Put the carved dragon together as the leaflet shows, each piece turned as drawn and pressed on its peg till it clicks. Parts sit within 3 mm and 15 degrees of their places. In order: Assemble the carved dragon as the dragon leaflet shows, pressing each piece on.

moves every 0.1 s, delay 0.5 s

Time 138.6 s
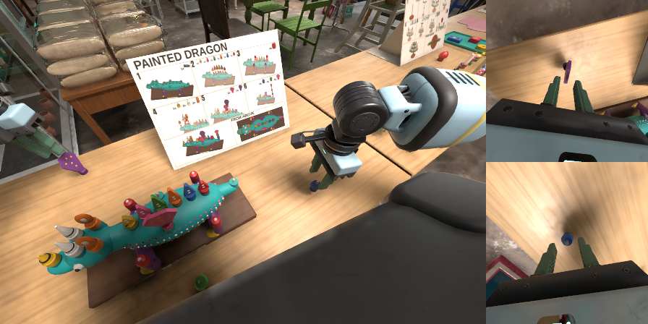C553 R550604316500600500479500598042e625544301 L378596329517599502598483512026e391535254

L504520499499500501500
L504525500
L504523501
L504522500
L504521500
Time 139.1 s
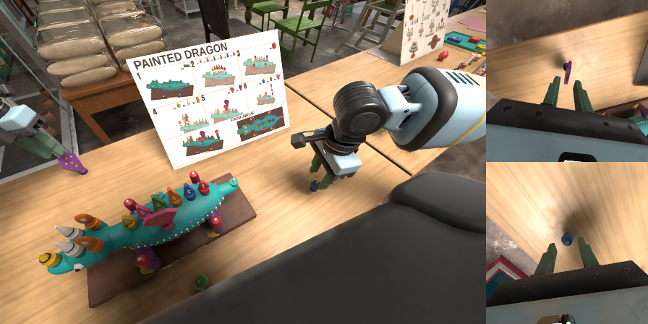C553 R550604316500600500479500598042e625544301 L378596329517599502598483512026e391536254

L503515500
L502508501500500500474
hold
L500501500
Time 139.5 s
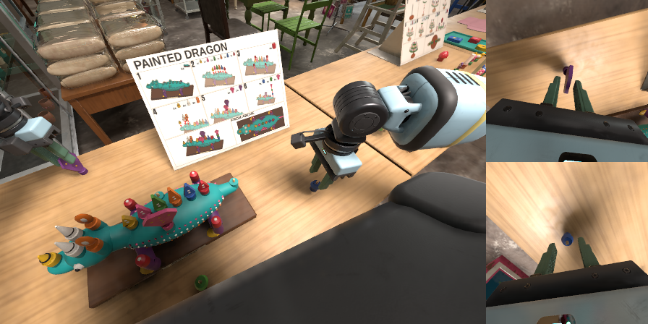C553 R550604316500600500479500598042e625544300 L379605329516599501598484512026e391540254

hold
L500498499
L503489498500502500500
L508478497500504500500e493483493
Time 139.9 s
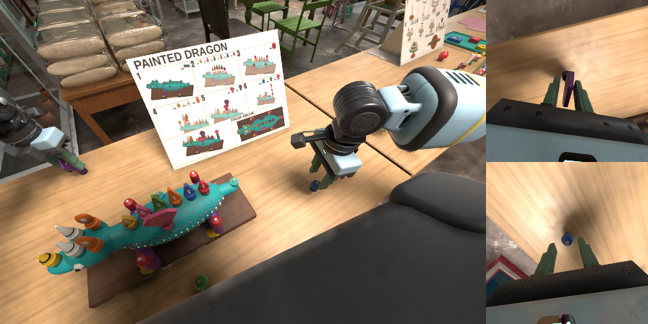C553 R550604316500600500479500598042e625544301 L381612329516599501598484512014e392544255

L521470491500510500500e488474487
R500500500 L535468485500516500500
L544469481500520499500
L549472478500522499500
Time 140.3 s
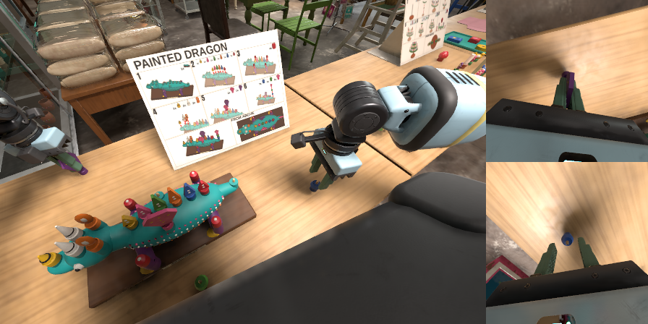C553 R550604316500600500479500598042e625544301 L381612329516599501598484512005e392543255

L552474477500523500500
L553476477500524500500
L553478477499525499500
L553480477499524499500e507484504
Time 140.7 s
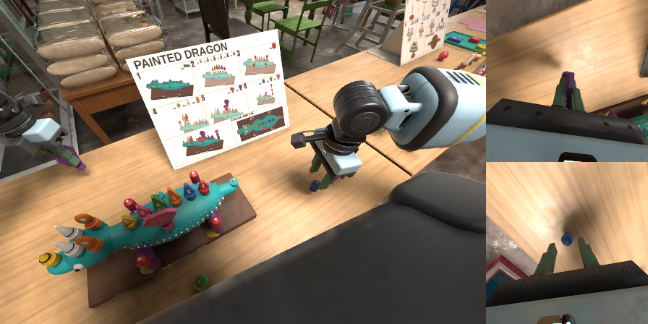C553 R550604316500600500479500598042e625544301 L392599324516599499599484494005e385531247

L554481477500525500500
L554482476500525500500
L553485477499524500500
L552487478499524500500
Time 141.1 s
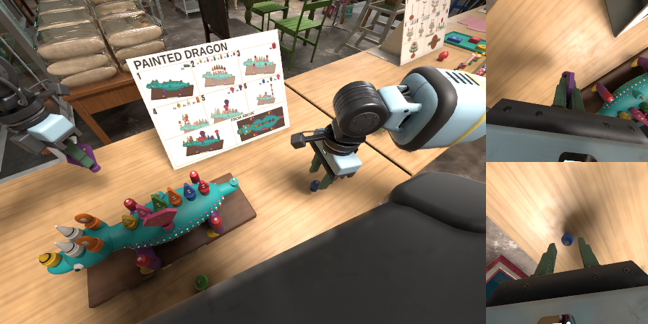C553 R550604316500600500479500598042e625544301 L414588314514599494590484460005e384524244

L542494482500520500500
L530500487500514499500
L515505493499507499500
L505507498
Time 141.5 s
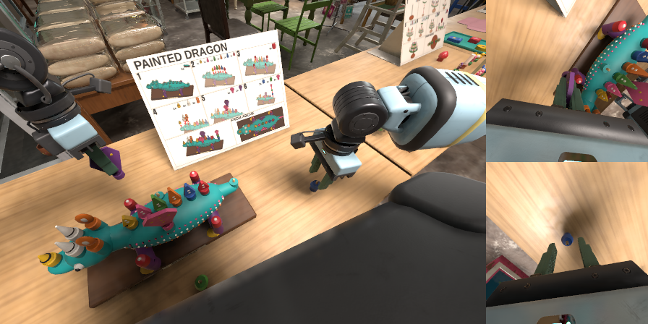C553 R550604317500600500479500598042e625544301 L437580304511599489570484430005e389518248

L500507500e500500500
L500504500
L500502500
L500501500
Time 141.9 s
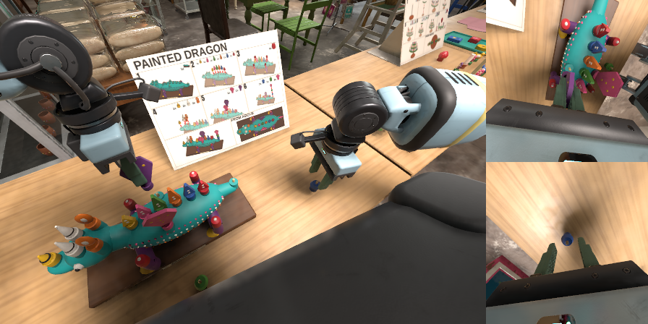C553 R549604316500600500479500598042e624544301 L454578297508599486549484414005e394517252

hold
hold
R500511500 L500503500
R500521500 L500507500
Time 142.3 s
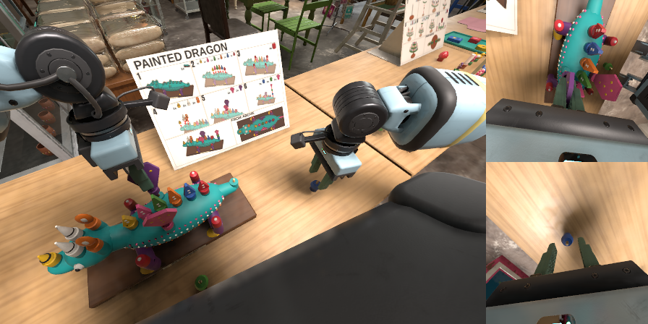C553 R550604316500600500479500598042e625544301 L454581297508599485549483414005e394517252

R501525499 L500510500
R500522500 L500511500
R500516500 L500513500
R500508500 L500513500
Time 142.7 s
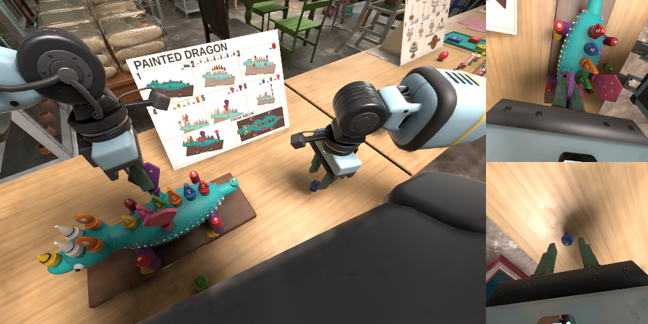C553 R549606317500600500479500598042e624545301 L454581297508599485549483414005e394517253

R500503500 L500510500
hold
hold
R500500501500500500460
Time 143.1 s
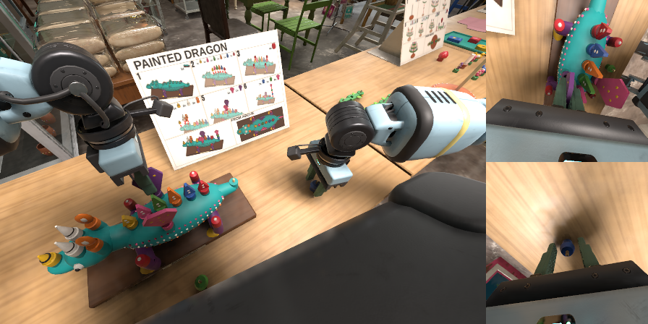C553 R550615317500600500479500598042e624548301 L454585297508599485549483414005e394520253

R500500501500500500460
R500500501500500500461
hold
hold
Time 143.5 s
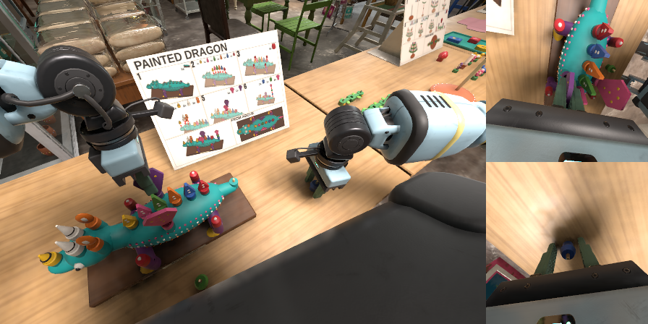C553 R550616317500600500479500598042e624548301 L454586297508599485549483414005e394520254

L500506500
L500503500
L500502500
hold
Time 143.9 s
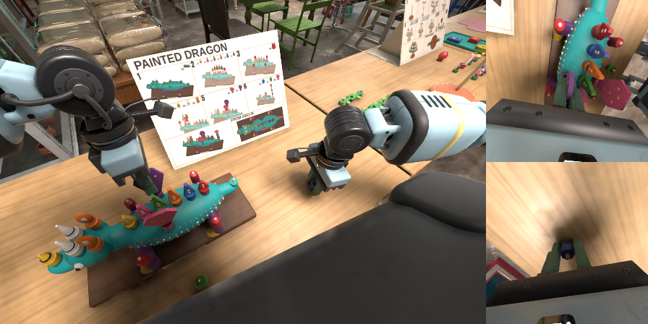C553 R550616317500600500479500598026e624548301 L454585297508599485549483414005e394520254

hold
L500500500500500500500
hold
hold
hold
L500500500500500500512
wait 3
L499495501501500500500
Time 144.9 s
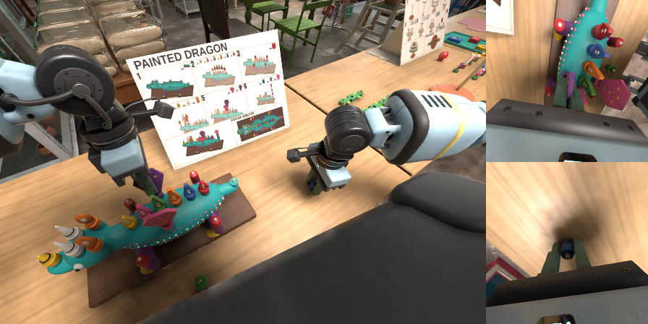C553 R550616317500600500479500598026e624548301 L454585297508598485549483414005e394520253

L498484502
R498495499 L497472504501500500525
R495483499 L497462505
R486472499 L498459504
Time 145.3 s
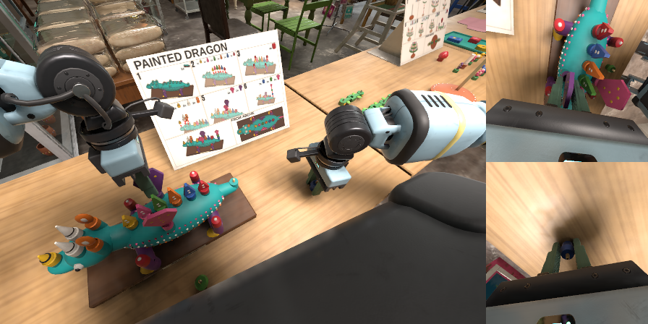C553 R550616317500600500479500598026e624548301 L454585297508598484549483415017e394520253

R470465496 L502468497500499501500
R456464494499501499500 L509477486501499501500e503481493
R448467493 L519481470503499502500e500480489
R445471492500501500500 L526487458505498502500e500481488
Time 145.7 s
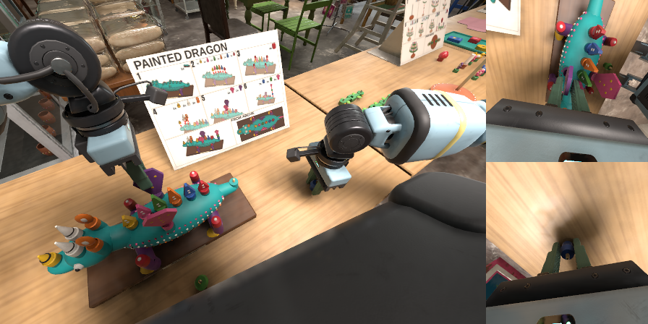C553 R549613316500600500479500598026e623547301 L453574299508599486549484414031e394515252

R444474492500502500500e442488529 L530497452505497503500e502481490
R443478493e439487524 L531509451504497503500e507484496
R442482493500501501500 L529523455504497502500e511489502
R448487493500501501500 L525536461504498501500
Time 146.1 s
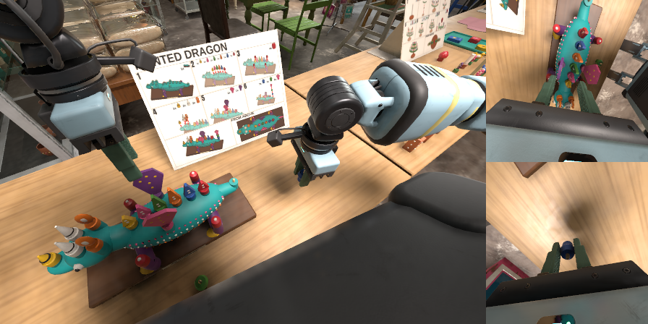C553 R535599314500600500480500598026e614546310 L456563294507599488550486415042e395509250

R460495494 L520546468503498501500
R474503496 L516553476
R488507499 L511557484501499500500e519517525
R497507500 L507556490
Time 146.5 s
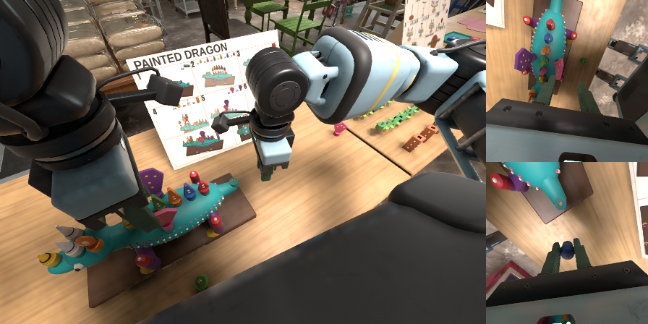C553 R506588311501600499482501598026e581540325 L471565272502600496555496416042e398500246

R501505500 L504548494
R501504500 L502536497
L500522499
L500511500
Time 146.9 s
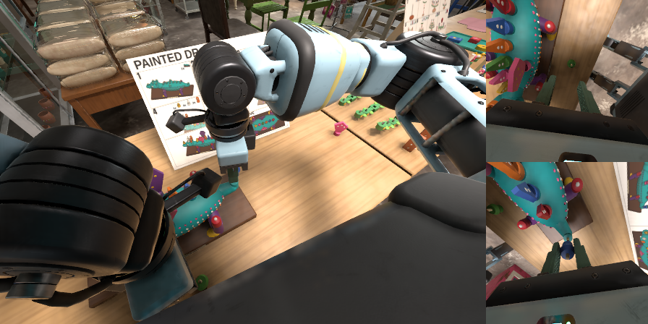C553 R494587309500600499483501598026e569540326 L478588261500600500556500417042e406504256

L500505500
hold
hold
hold
